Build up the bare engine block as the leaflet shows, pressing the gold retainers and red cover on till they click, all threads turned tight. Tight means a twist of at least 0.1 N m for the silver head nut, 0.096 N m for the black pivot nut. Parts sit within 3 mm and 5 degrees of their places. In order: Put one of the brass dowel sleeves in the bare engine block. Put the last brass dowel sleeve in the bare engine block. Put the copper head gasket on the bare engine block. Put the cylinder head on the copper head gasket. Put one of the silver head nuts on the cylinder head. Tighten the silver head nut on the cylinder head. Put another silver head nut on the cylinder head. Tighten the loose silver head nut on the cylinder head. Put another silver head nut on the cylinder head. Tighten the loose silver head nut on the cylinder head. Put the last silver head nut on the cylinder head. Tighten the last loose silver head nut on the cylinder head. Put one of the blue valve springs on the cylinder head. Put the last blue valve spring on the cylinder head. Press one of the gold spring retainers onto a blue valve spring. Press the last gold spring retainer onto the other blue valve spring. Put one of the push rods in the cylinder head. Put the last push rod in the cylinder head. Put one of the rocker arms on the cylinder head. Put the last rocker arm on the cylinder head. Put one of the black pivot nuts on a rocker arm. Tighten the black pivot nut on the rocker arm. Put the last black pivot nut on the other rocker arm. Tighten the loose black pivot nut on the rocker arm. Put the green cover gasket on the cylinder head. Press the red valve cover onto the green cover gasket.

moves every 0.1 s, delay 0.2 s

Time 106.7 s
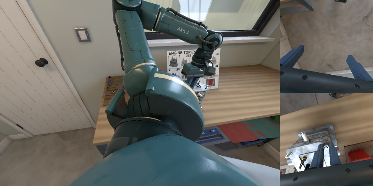C540 R562574344499600501401500487014e490498347 L386560239500600500479500402110e412511170 E423540

R499500500500522501500
R499500500500541500500
R499501500500549501500
R499501500500550501500e498513507
R499501500499551501500
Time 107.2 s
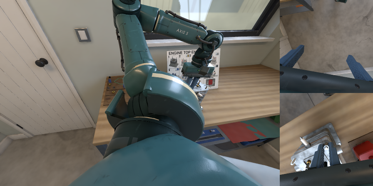C540 R562574344499600502404499529013e489503350 L386560239500600500479500402110e411511170 E423540

R498501500500550501500
R498501500500550501500
R498501500500551501500
R498501501500551501500
R499501501500551501500
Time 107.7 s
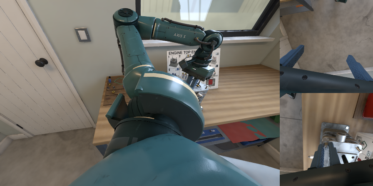C540 R562574344499600501469499595012e488511354 L386560239500600500479500402110e412511170 E423540

R499501501500551501500
R498501501500550501500e500507503
R498501501500551501500
R498501501500551501500
R498501501500550501500
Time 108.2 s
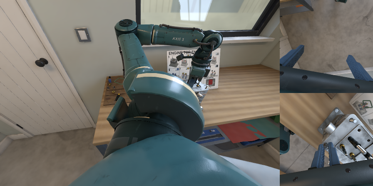C540 R562574344499600501561500579012e488517356 L386560240500600500479500402110e411511170 E423540

R498501501500551501500
R498501501500551501500
R498501501500551501500
R498501501500551501500
R498501501500548501500
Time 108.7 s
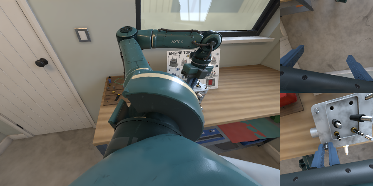C540 R563574344500600501599501485012e489522358 L386560239500600500479500402110e411511170 E423540

R498501501500540501500
R497501501500531501500
R497501501500521501500
R497501501500514501500
R497501501500508501500
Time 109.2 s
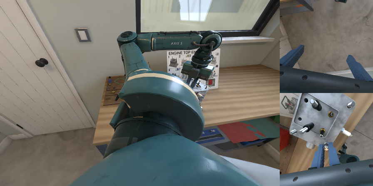C540 R563574344500600501568501426012e489525359 L386560239500600500479500402110e411511170 E423540

hold
hold
R499500500500500500500
hold
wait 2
R500500500
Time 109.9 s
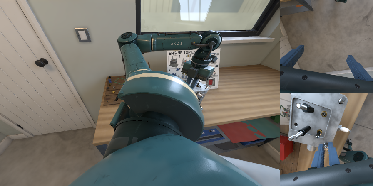C540 R563574344500600501562501422012e489526359 L386560239500600500479500402110e412511170 E423540

hold
hold
hold
R500500500500500500510
R500500500500500500507
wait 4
R498491501500500501500
R497482502500500501506
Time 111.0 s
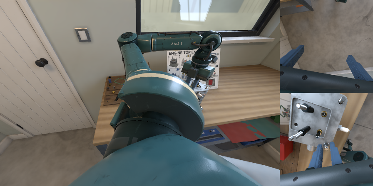C540 R563574344500600501562501422019e489526359 L386560239500600500479500402110e412511170 E423540

R495478508500498500500
R491479516501495500500e489490495
R484489528501490499500e478484489
R480501538501486499500e473489488
R477507543502485499500e474496489
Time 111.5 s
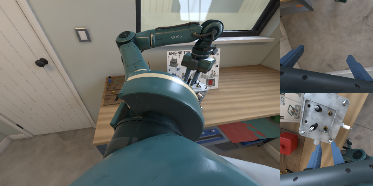C540 R560565349499600502566502425025e484522356 L386560239500600500479500402110e412511170 E423540

R477509543502485499500e477499490
R476511544502484499500
R476511543502485499500
R476511543502485499500
R476512544502485499500
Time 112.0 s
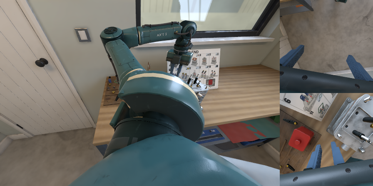C540 R547570372500600504585502448025e473521351 L386560239500600500479500402110e412511170 E423540

R477511543503485500500
R476511543503485500500
R477514542502485499500
R478518541502486500500
R479524538502487500500
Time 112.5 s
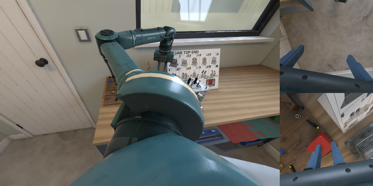C540 R533576396500600508597502474025e470524351 L386560239500600500479500402110e412511170 E423540

R481530535502488500500
R482534532502489500500
R484536530502489500500
R486534527502490500500
R488530523502492500500
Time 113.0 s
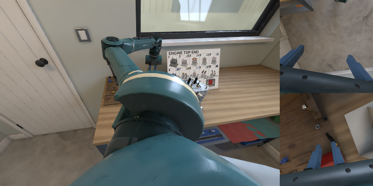C540 R522592416498599510600503498025e474531354 L386560239500600500479500402110e412511170 E423540

R492524516502495500500
R495518509501497500500
R499509503
R500503501
hold
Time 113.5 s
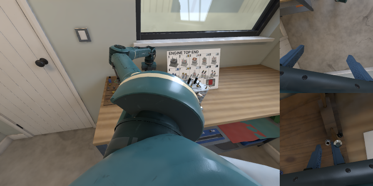C540 R517605425496599512600503509025e478537356 L386560239500600500479500402110e412511170 E423540

hold
R502506499
R504513498
R504514499
R502510500
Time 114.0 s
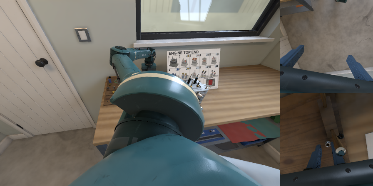C540 R518608425496599512600503509025e478539357 L386560239500600500479500402110e412511170 E423540

R500505500
hold
R500500500
R500500500501500499475
hold
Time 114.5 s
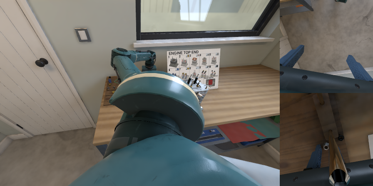C540 R518611425497599512600502509024e479540357 L386560239500600500479500402110e412511170 E423540

R500500500500500500500
hold
hold
hold
R500490500
R500478500
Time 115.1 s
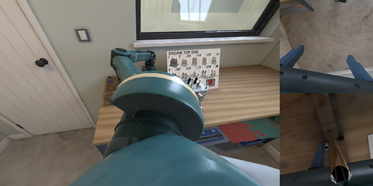C540 R518611425497599513600502509012e478540357 L386560239500600500479500402110e412511170 E423540

R500467499
R500459499e498481498
R501453499e499478497
R504450497500499500500
R509453493500488500500
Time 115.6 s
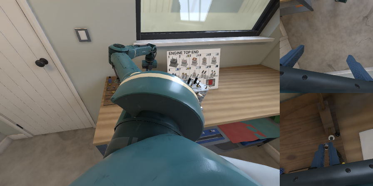C540 R518592424497599513600502509012e477532355 L386560239500600500479500402110e412511170 E423540

R512458489499477500500
R516459486499472500500
R518458484499470500500
R518458484499470500500e515479499
R518459484499470499500e517478499
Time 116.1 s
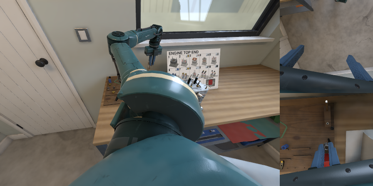C540 R525567418492599511588502548012e481521355 L386560239500600500479500402110e412511170 E423540

R518466483499470499500e516481499
R519475483499470500500e516479497
R519486484499469500500e515481497
R519496484499469500500
R518505484500470499500
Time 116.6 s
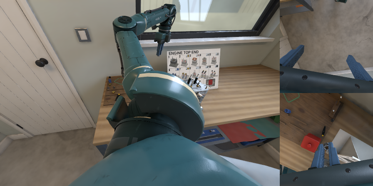C540 R535551409488599505547502588012e490510354 L386560240500600500479500402110e412511170 E423540

R518511484500470500500
R519514484499469500500
R519515484499469499500
R519515484499470499500e506499500
R518513484500470500500
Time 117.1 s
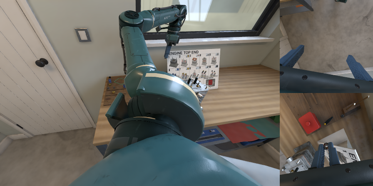C540 R544556401488599498497501600012e493510355 L386560239500600500479500402110e411511170 E423540

R519510483500469500500
R519508484499470500500
R519507484499470500500
R520506484500470500500
R520504484500469500500
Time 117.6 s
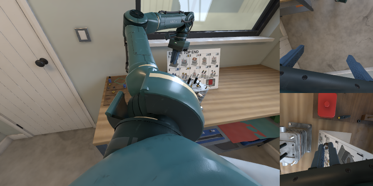C540 R555562393490599492444501583012e497509355 L386560239500600500479500402110e412511170 E423540

R519503484500469499500e506493498
R519503484500470499500
R519502485499470500500
R519503485499470500500e506501501
R519504485500469500500
